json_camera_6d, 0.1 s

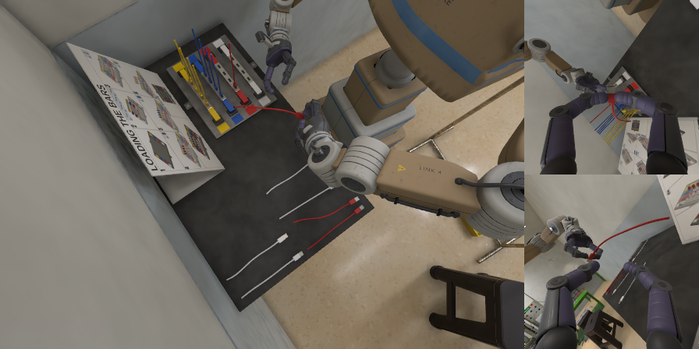R 44 -249 783, -4 92 -38, -65 26 71, 36, tips 0 -26 146, 0 26 147. L 105 -149 720, -10 -55 83, -29 81 51, 7, tips 0 12 130, 0 -12 131. Base. Camera 860, 0 -25 -97
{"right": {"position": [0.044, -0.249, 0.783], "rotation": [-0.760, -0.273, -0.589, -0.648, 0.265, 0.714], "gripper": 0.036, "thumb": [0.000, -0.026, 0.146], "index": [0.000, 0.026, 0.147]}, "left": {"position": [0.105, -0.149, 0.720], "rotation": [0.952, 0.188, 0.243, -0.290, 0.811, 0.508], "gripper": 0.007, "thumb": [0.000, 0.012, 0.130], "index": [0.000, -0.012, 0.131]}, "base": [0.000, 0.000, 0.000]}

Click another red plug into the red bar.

{"right": {"position": [0.062, -0.235, 0.762], "rotation": [-0.834, -0.242, -0.496, -0.548, 0.472, 0.690], "gripper": 0.036, "thumb": [0.000, -0.026, 0.145], "index": [0.000, 0.026, 0.147]}, "left": {"position": [0.097, -0.156, 0.706], "rotation": [0.915, 0.294, 0.275, -0.402, 0.696, 0.594], "gripper": 0.000, "thumb": [0.000, 0.005, 0.126], "index": [0.000, -0.001, 0.125]}, "base": [0.000, 0.000, 0.000]}
